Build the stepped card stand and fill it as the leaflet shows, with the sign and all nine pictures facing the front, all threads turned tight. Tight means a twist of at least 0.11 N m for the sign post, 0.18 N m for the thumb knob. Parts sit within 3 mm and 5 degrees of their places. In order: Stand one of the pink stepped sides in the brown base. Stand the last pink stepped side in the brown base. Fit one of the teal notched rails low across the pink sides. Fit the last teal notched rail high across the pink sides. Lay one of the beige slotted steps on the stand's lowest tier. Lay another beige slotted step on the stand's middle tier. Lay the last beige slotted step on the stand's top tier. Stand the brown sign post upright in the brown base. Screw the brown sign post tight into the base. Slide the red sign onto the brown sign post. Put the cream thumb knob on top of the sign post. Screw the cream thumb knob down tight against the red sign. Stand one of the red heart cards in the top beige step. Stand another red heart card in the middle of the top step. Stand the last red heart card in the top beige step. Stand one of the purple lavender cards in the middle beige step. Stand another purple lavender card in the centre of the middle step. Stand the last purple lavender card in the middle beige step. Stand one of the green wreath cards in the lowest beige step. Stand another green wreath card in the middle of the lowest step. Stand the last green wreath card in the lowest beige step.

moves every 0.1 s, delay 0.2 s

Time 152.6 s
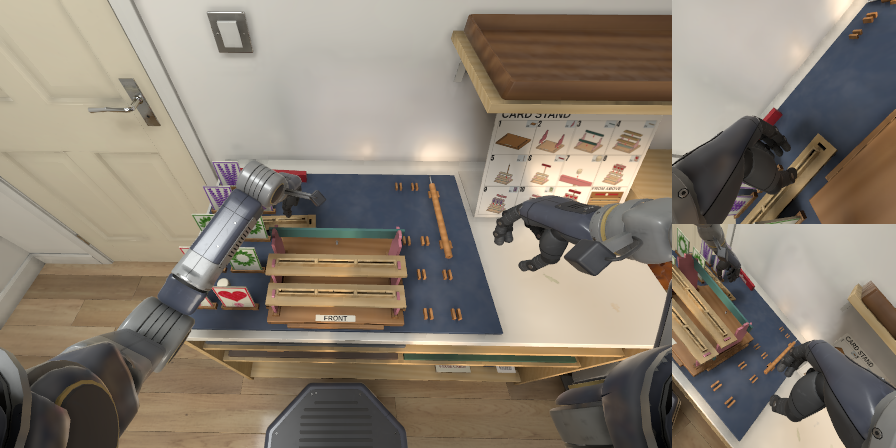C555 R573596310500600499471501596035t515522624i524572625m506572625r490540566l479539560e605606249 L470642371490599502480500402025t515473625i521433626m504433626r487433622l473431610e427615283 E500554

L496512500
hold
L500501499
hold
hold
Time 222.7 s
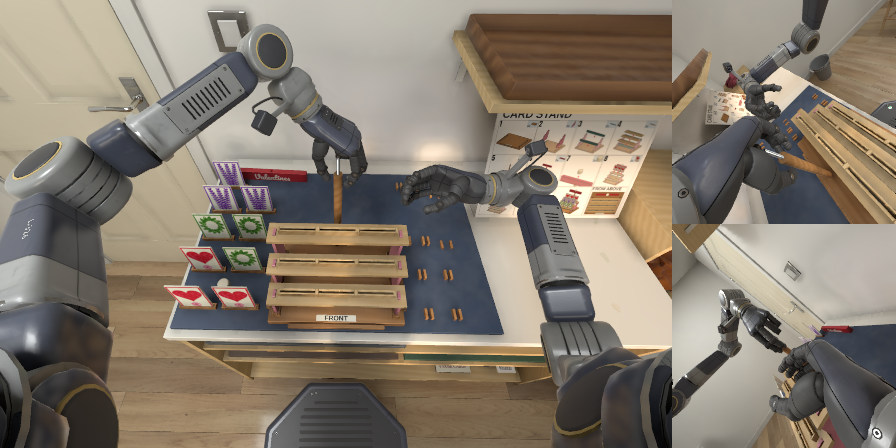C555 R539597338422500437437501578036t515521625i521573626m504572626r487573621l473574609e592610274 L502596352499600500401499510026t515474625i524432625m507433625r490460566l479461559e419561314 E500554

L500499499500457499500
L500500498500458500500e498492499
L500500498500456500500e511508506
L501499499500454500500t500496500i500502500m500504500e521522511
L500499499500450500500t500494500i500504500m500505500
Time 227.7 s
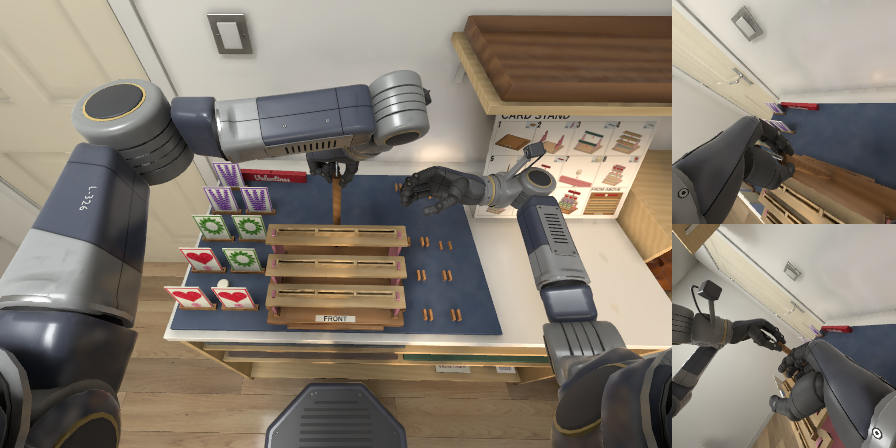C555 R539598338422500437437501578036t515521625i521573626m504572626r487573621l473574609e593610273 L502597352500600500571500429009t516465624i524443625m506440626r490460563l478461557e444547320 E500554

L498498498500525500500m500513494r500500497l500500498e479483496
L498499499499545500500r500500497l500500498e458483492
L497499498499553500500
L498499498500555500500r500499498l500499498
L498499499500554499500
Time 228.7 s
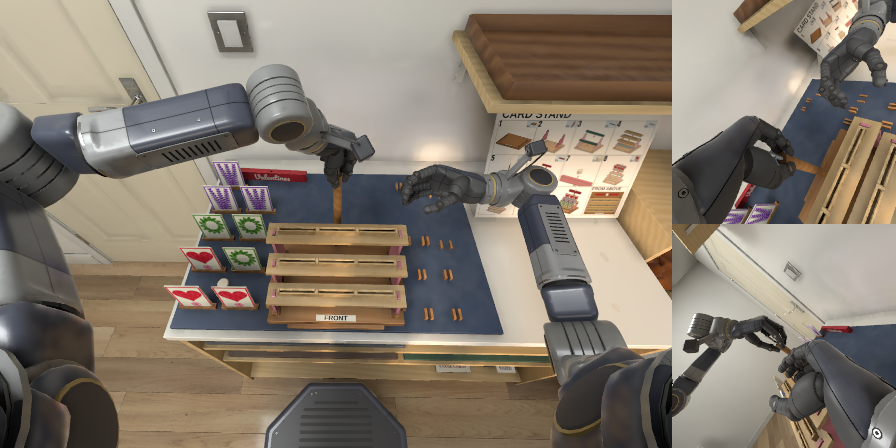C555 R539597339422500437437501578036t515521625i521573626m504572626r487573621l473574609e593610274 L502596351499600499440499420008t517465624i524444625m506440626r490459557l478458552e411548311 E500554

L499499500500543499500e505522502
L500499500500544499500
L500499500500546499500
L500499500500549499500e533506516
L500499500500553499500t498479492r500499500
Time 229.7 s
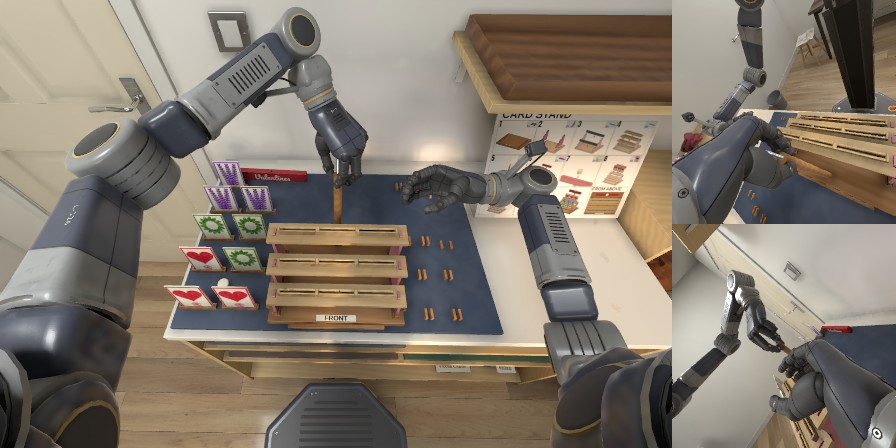C555 R539597339422500437437501578036t515521625i521573626m504572626r487573621l473574609e593610274 L501596352500600500436500577010t518467624i525443626m506440626r490458556l478458551e434559319 E500554

L499499498t498506500i500492500m500493500r500501502l500501501
Lt498506500i499492500m500495500r500501506l501503503
Lt498503500i499495500r500500505l500501504
L499500498500496500500r500501503l501502504
L499500499501477500500r500500502l501501505e473504496
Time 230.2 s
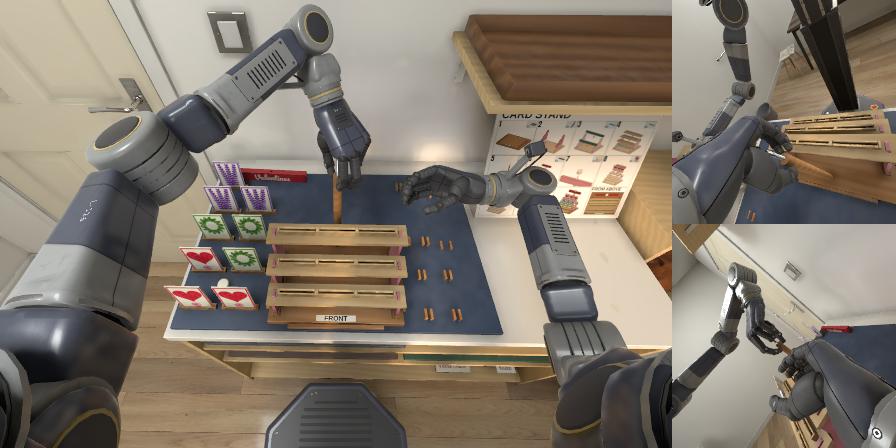C555 R539598338422500437437501578036t515521625i521573626m504572626r487573621l473574609e593610274 L502596352500600499444501583026t516474624i524433625m506433625r490459560l478460553e441557320 E500554

L499500499501456500500r500500502
L497499498500447500500r500500502
L498498498500446499500r500500502l500500502e451508482
L500498499500448499500r500500502
L500499499500450499500e468492485
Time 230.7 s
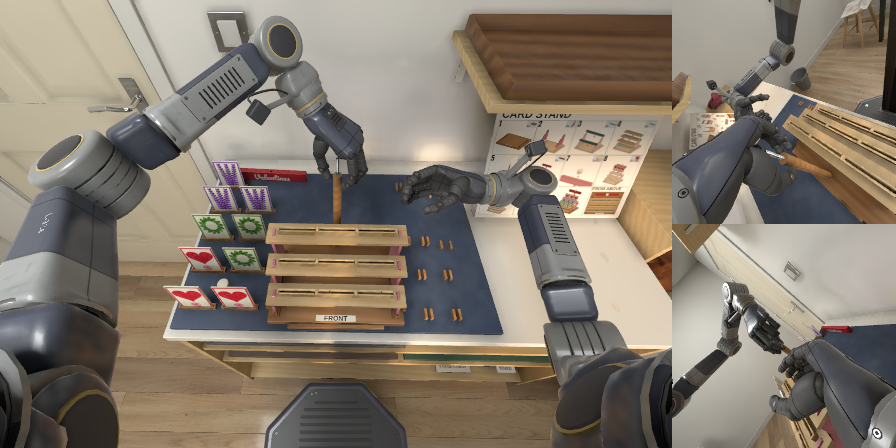C555 R539597338422500437437501578036t515521625i521573626m504572626r487573621l473574609e593610273 L502596352499600500405499532026t515474624i524433625m506432625r490459564l479461558e424561316 E500554

L500500498500453499500r500501501
L500500498501457499500e485478492
L500499499501458500500
Re501499502 L500499498500457500500e506496504
Re501499503 L501499498500456499500m500501500e517521510
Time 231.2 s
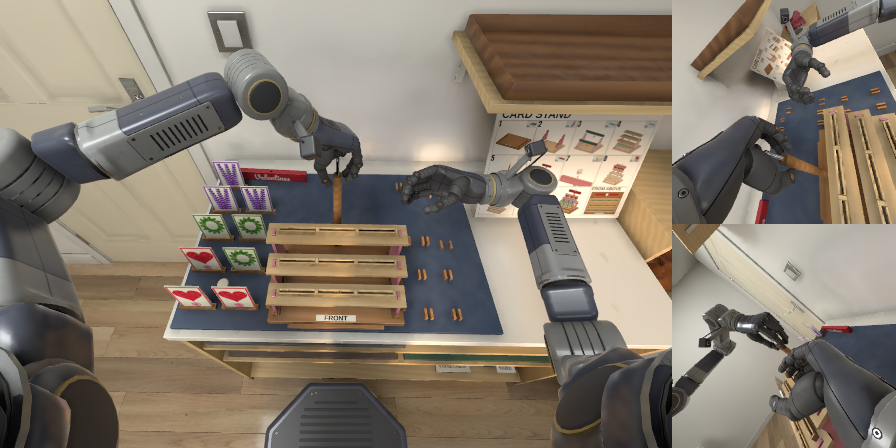C555 R539597339422500437437501578036t515521625i521573626m504572626r487573621l473574609e593610274 L502596352499600500416499446026t515474624i524433625m506432625r490460566l479461560e408555309 E500554

L500500500500453499500t500496500i500504500m500505500e526518514
L500500500500449500500m500505500
L500500499499446501500t500496500i500504500m500506499
L500499499499444501500t500496500i500504500m500505499e553491518
Re500500502 L500500498500444501500i500504500m500505500e553482513
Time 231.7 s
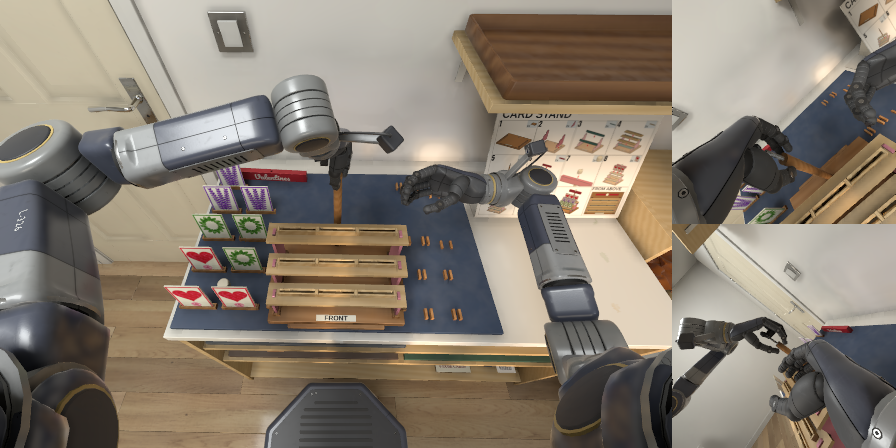C555 R539597339422500437437501578036t515521625i521573626m504572626r487573621l473574609e594609274 L502596352501600500489500401019t515470624i524436625m506437625r490460566l479461560e418556314 E500554

L499500497500445501500t500501500i500504500m500504500e552469508
Re497500502 L499499498500474501500i500504500m500499500e525458500
L499499498499519501500i500504500e486468494
L498499497499546500500i500504500
L497499497499553500500t500499500i500501500m500501499
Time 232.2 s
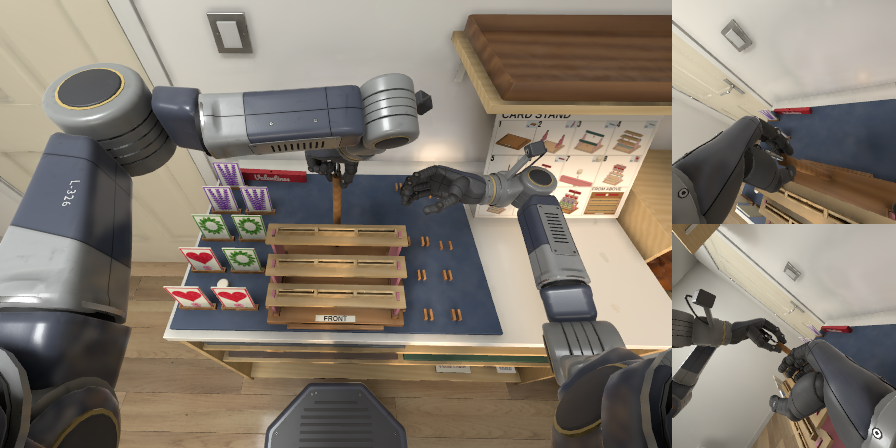C555 R539598338422500437437501578036t515521625i521573626m504572626r487573621l473574609e592610273 L502596352500600501557501418014t515470624i524442625m506439626r490460566l479461560e440543320 E500554

L498499498500554500500t501491498i499504498m500505498r500500499l500500499
L500500499500553500500t502482495i498508497m500509497r500500497l501500497e452514483
L500499499500550499500t502478492i497511495m499510495
L499499499500546499500i497511496m499509496r500500497l501499497
L499499499500541499500i497512496m500510496r500500497l501500497
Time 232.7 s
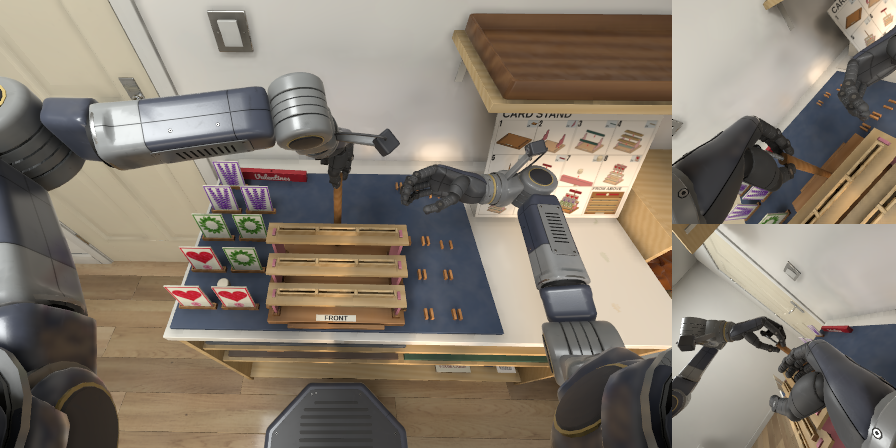C555 R539597339422500437437501578036t515521625i521573626m504572626r487573621l473574609e593610274 L502596352499600500462500407010t516467624i524443625m506441625r490460564l479461558e416543313 E500554

L499498499500526499500r500500497l500500498e493511496
Lr500500497l500500498
L500499499t500482494i498511496m499509496r500499497l500500498
Lt500486496i499509497m499507497l500499498
Ll500499498
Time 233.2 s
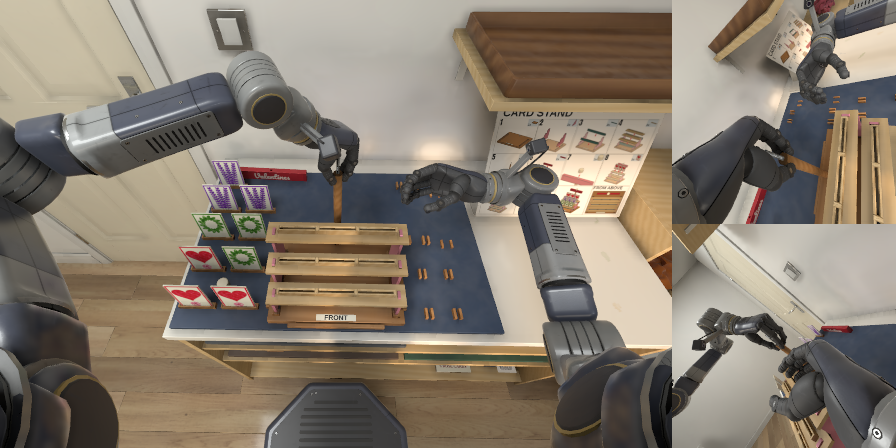C555 R539596339422500437437501578036t515521625i521573626m504572626r487573621l473574609e593610274 L502595352500600500423500436009t516466624i523443626m507441625r491460559l479461554e407549309 E500554

Li498508497r499499499
Lt500485495r499499499l500499499
L500499499
Lr500499499l500499499
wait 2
L499499499500518500500
L499499499500536500500
L499499500500543500500r500499499
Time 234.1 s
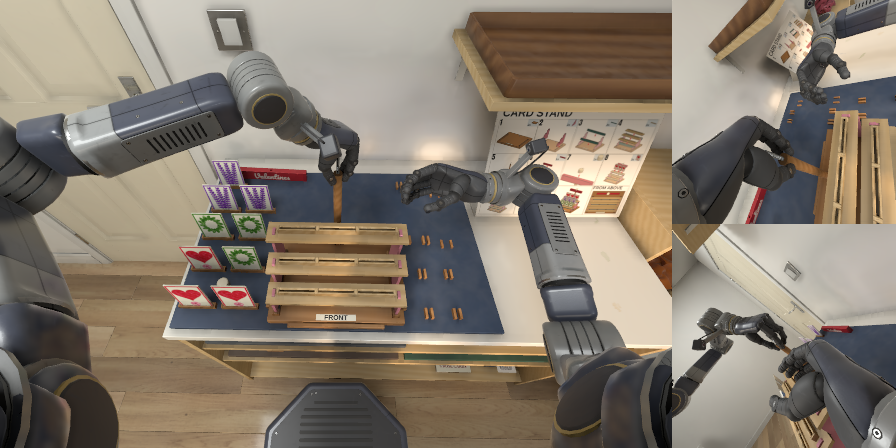C555 R539596339422500437437501578036t515521625i521573626m504572626r487573621l473574609e593610274 L502595352500600500423500436009t515467624i524443626m506442625r490458556l478459551e407550309 E500554

L500499500500546500500t500482493i498510496m500508496
L500499500500548500500t500480493i498511496m500509496
L500499499500551500500t500479492m500510495
L500499499500553500500e548493518
L500499499500555500500
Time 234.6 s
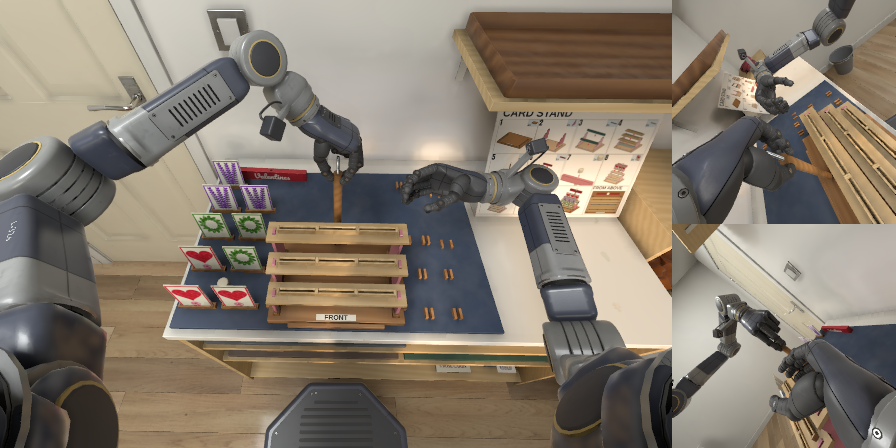C555 R539596339422500437437501578036t515521625i521573626m504572626r487573621l473574609e593610274 L502595352500600500401500510009t516467624i524443626m506442625r490457556l478459551e416561313 E500554

L500499499500550500500
L501498499500530500500
hold
L500498498
hold
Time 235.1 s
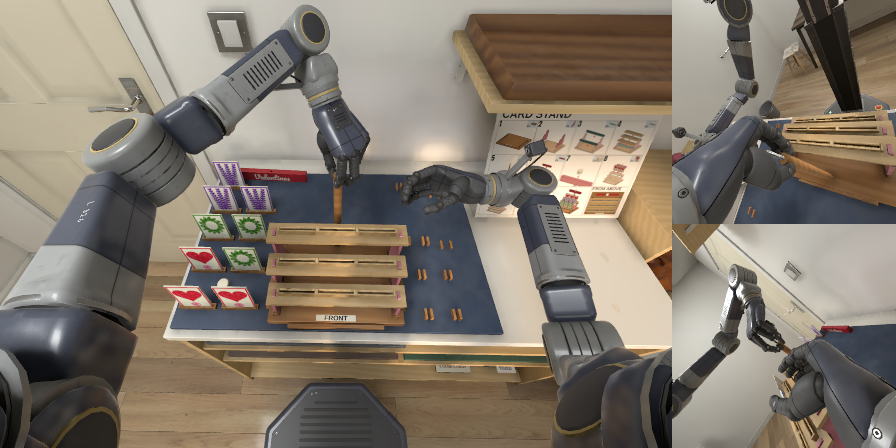C555 R539597338422500437437501578036t515521625i521573626m504572626r487573621l473574609e592610274 L501596352501600499443501582009t516466624i524443626m506442625r490457556l478459551e440557320 E500554

Lt499485495i498508497m500507497
Lt500496499i500502499m500502499
Lt500501500i500499500m500499500
Lt500502500i500498500m500498500
Lt500503500i500497500m500497500
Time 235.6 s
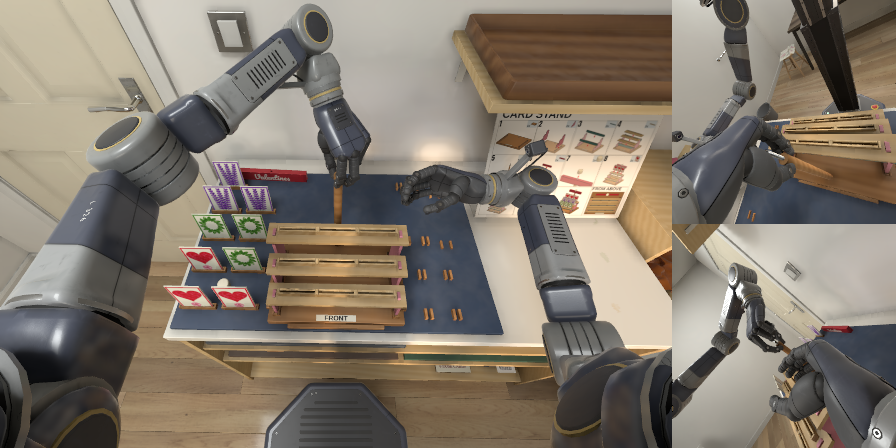C555 R539597338422500437437501578036t515521625i521573626m504572626r487573621l473574609e593610274 L502596352500600499444501583010t516467624i524443626m507441625r490457556l478459551e441557320 E500554

Lt500503500i500495500m500495500r500500501
Lt499506500i499491500m500494500r500501502l500501501
Lt499503500i499493500m500495500r500502506l500502505
Lr500501504l500501504
Lr500501507l501501506
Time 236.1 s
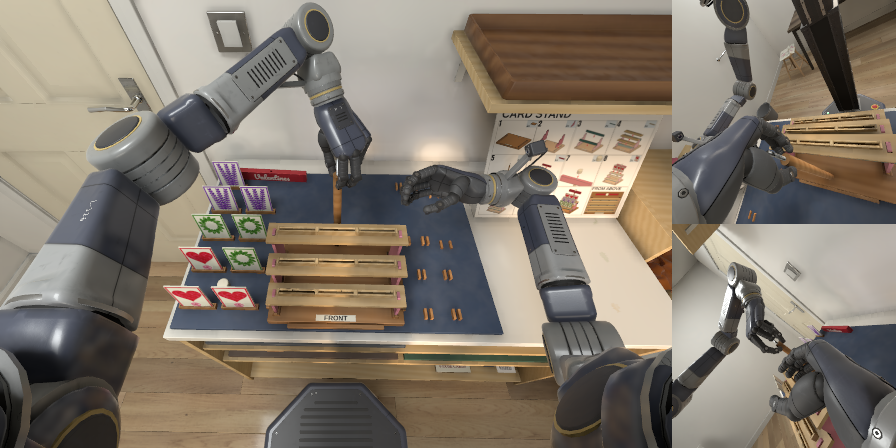C555 R539597338422500437437501578036t515521625i521573626m504572626r487573621l473574609e592610274 L502596352500600499444501583022t516473625i524436626m506436625r490458557l478459551e441557320 E500554

hold
Li500501500r500501503l501501504
L499500499500495500500r500500502
L498500499501475500500l500500501e472507496
L498500499501455500500e450509490
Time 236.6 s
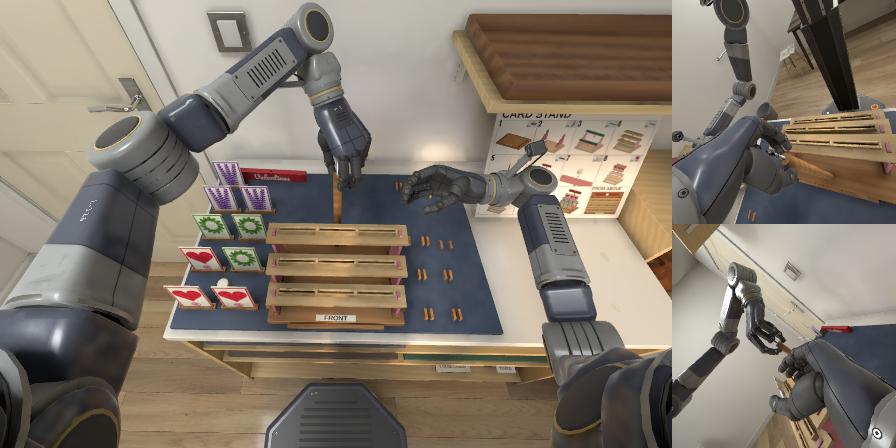C555 R539597339422500437437501578036t515521625i521573626m504572626r487573621l473574609e592610274 L502596352500600499444500583027t515474624i524432626m507433625r490460565l479461559e441557320 E500554

L497499498500446500500
L498499498500445499500
L500498498500447499500e459501482
L501499498500450499500
L501499499501454499500e476483488
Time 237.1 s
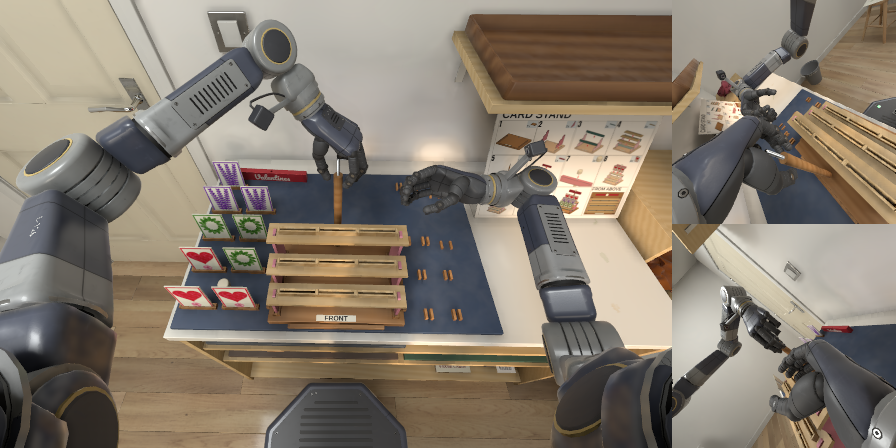C555 R539597338422500437437501578036t515521625i521573626m504572626r487573621l473574609e593610274 L502596352499600500402499520026t515474624i524433626m506433625r490460566l479461560e419562314 E500554

L500499499500456499500
L500499498500457499500e496483499
Re501502502 L500500498500457500500e508502505
L500499499500456500500t500497500i500504500m500502500e520519511
L500499500500452500500t500494500i500506500m500505500
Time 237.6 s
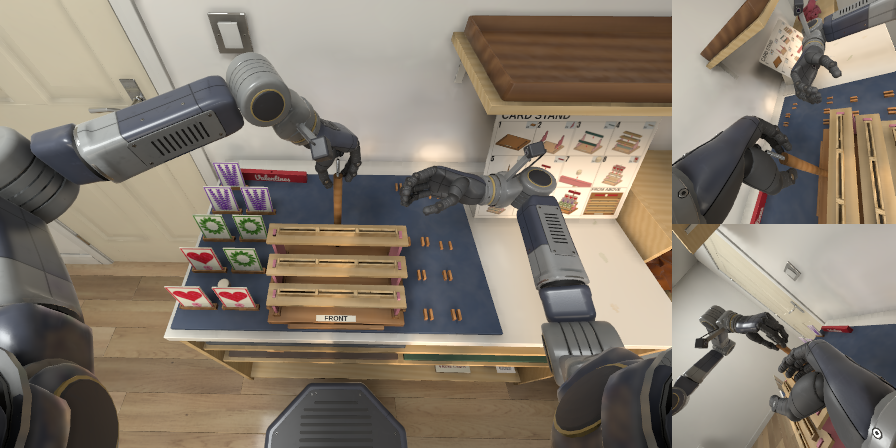C555 R539598339422500437437501578036t515521625i521573626m504572626r487573621l473574609e593610274 L502596352500600500422500437026t515474624i524433626m506433625r490460566l479461560e408553309 E500554

L500500499500448500500i500507499
L500499499500446501500t500495500i500507499m500505500
L500500498499445501500t500495500i500506500m500505500e553489517
L500500498499444501500t500500499i500499500m500505500e553474512
L499500498500447501500t501497499i500501499m500501499e549463506
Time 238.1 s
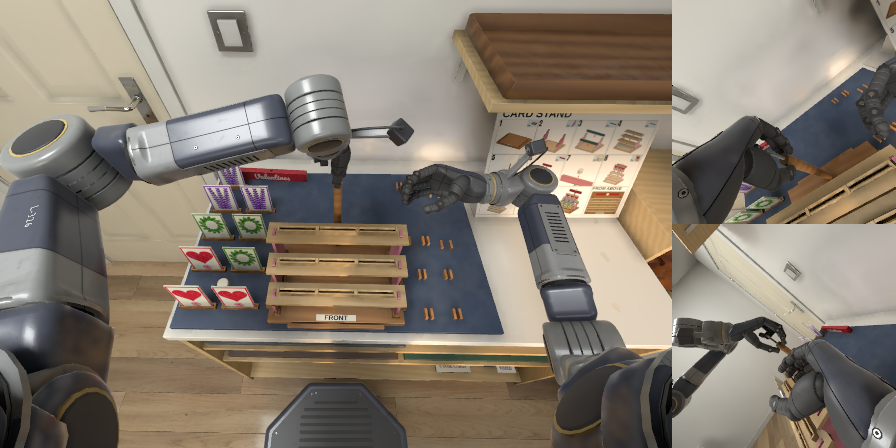C555 R539597339422500437437501578036t515521625i521573626m504572626r487573621l473574609e593610274 L502595352501600500504500400015t515469625i524441625m506438625r490460566l479461560e425555317 E500554

L499499498500482501500t502488497i499505498m499505498r500500498l500500498e518471500
L499498499500526500500t502480494i498510497m499508496r500500497l501500497e478485495
L497499499500549500500t502480493i498511497m499511495r500500497
L497499499500555500500t501485495i498508498m500509496r500500497l501499497e448501487
L498499499500554500500t501482494i498508497m500509496r500500497
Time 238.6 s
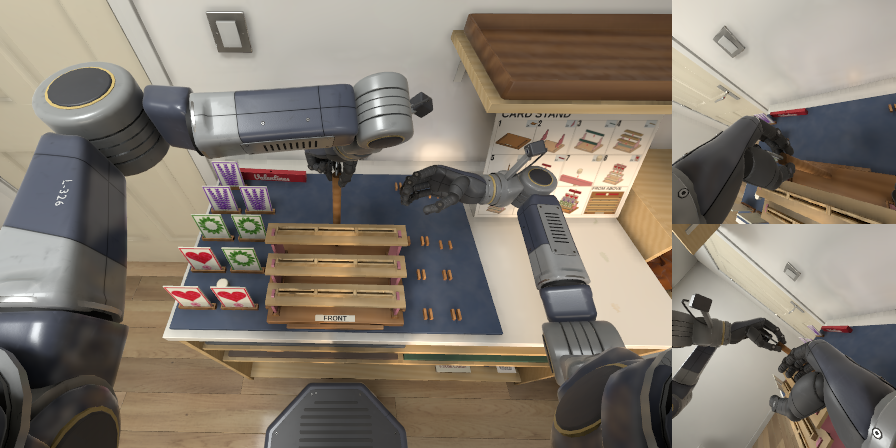C555 R539597339422500437437501578036t515521625i521573626m504572626r487573621l473574609e592610274 L501596352500600500547500412009t515466624i524443625m506440625r490460564l479461558e435542319 E500554

L498499499500553500500t500480492i498510496m500510495r500500497l500500498e453512482
L498499499500550499500t500479492r500500497l500500498
L498498500500545499500l500500498
Re500498501 L499498500500539499500t498480492r500499497l500499498e485519492
L500498500501523498500i497511495l500499498
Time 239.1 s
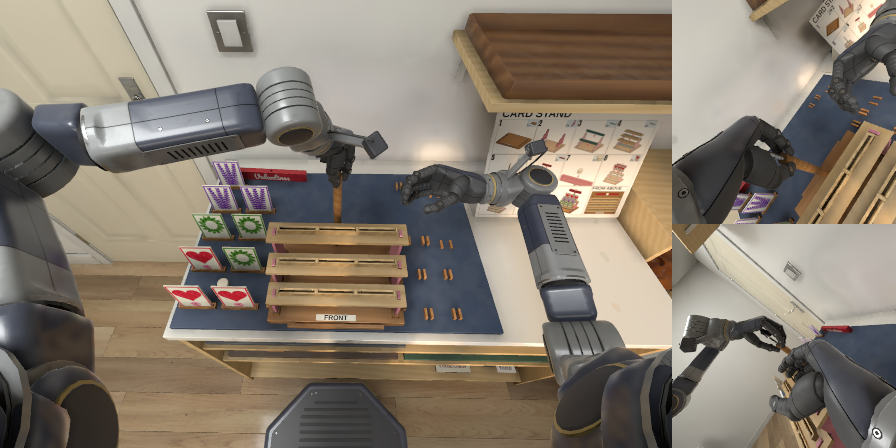C555 R539597339422500437437501578036t515521625i521573626m504572626r487573621l473574609e593610274 L502596352499600499451499413008t518465624i524443625m506441625r490460560l479461554e412546311 E500554

Lt494481492
Lr499499499l500499499
hold
Lt492481492r499499499
L500498500500501500500
